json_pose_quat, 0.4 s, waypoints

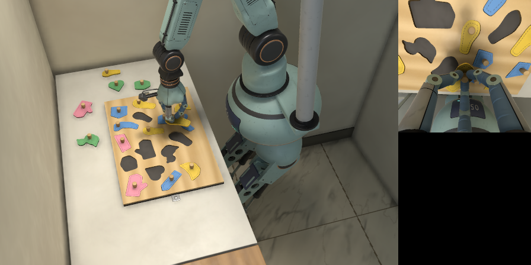R 276 30 71, -1 -1 -100, -44 -90 1, 8, tips 0 -12 146, 11 6 146, -10 6 147. Base. Camera 462 1026 1103, -18 -65 -74, -96 27 0
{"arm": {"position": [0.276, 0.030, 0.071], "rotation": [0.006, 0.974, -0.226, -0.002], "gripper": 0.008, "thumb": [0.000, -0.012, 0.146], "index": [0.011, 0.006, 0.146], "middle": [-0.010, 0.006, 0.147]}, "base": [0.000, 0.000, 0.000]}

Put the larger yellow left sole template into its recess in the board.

{"arm": {"position": [0.275, 0.069, 0.044], "rotation": [0.001, 0.933, -0.360, -0.002], "gripper": 0.000, "thumb": [0.000, -0.002, 0.141], "index": [-0.002, -0.001, 0.138], "middle": [0.003, -0.002, 0.138]}}
